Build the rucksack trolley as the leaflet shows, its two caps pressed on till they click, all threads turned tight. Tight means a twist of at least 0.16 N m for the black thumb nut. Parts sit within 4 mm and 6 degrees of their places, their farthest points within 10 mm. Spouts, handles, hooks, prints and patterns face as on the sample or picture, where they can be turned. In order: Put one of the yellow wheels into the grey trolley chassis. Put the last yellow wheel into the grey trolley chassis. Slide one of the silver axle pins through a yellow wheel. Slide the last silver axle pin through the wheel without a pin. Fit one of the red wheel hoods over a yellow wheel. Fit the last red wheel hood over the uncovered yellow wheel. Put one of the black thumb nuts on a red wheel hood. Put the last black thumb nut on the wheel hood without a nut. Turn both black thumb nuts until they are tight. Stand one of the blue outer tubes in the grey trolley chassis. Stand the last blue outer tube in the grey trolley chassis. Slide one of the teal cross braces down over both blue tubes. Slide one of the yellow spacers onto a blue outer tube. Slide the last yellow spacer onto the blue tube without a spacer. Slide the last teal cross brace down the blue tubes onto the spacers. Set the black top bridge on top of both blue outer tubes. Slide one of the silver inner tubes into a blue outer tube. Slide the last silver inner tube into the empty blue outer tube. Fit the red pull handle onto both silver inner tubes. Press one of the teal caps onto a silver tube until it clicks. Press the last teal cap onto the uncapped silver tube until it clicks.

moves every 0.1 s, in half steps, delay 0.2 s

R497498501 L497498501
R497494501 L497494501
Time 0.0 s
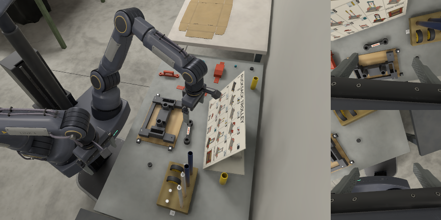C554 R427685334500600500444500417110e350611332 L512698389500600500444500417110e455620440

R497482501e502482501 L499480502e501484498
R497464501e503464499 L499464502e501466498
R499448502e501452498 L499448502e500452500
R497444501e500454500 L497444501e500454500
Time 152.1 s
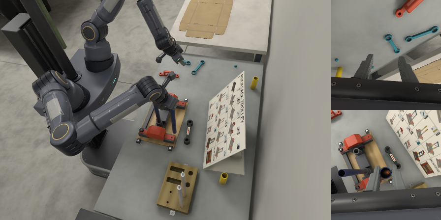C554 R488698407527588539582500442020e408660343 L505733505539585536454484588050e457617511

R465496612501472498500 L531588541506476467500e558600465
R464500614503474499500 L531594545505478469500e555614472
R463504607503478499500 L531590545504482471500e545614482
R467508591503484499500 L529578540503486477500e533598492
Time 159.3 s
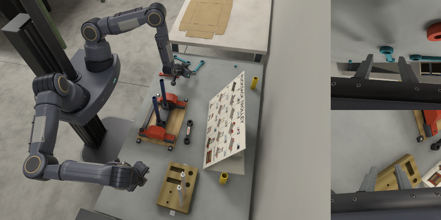C554 R455739338515592536561463570036e369688331 L517767519555564553430500572050e474653503

hold
R501496503
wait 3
L509510513500498500500
L519524523
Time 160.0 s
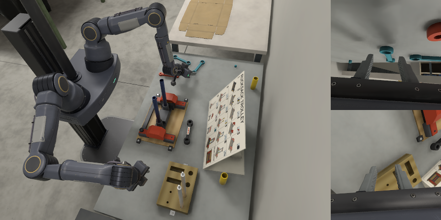C554 R455739338515592536561463570036e369687330 L517767519555564553430500572050e474653503

L524530528
L521526524
L512514515
hold
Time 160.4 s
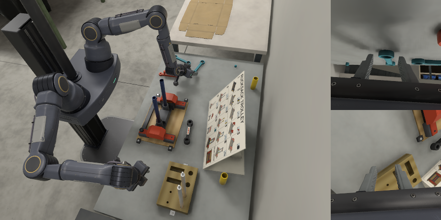C554 R455739338515592536562463570036e369687330 L521771523555564554430500571050e474657505

L500498500500500500500
hold
hold
L499498502500500500460
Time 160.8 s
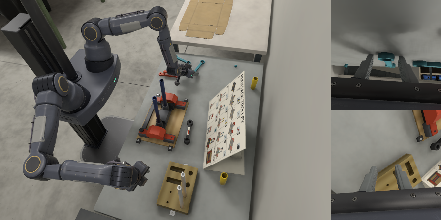C554 R455739338515592536561463570036e369687330 L522772524554564554430500571050e475659505

L499498502500500500460
L499498502500500500460
L497500501500500500460
L497500501500500500490
L499500502500500500490
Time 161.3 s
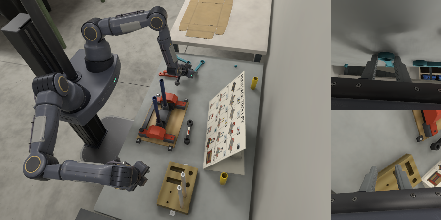C554 R455739338515592536561463570036e369687330 L522772525554564554430500571032e475659505

L499500502500500500490
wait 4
L496476498
L492452489
L485424472500498500500
L477412457500496500500
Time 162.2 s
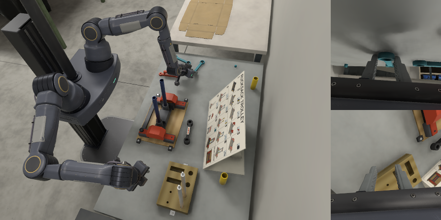C554 R455739338515592536562463570036e369687330 L522771524554564554430500571032e475658505

L472406445500494500500
L470406440498494499500e471424483
L468410439498492499500e469430486
L468410439500492500500
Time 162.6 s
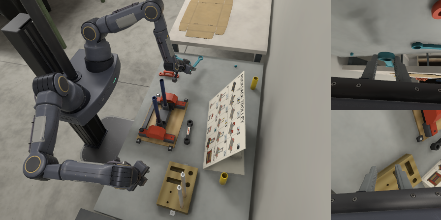C554 R455739338515592536561463570036e369687330 L518752514553564555428500569032e469638501

L467410434500494500500
L466414435500494500500
L463418432500492500500
L462420429500492500500
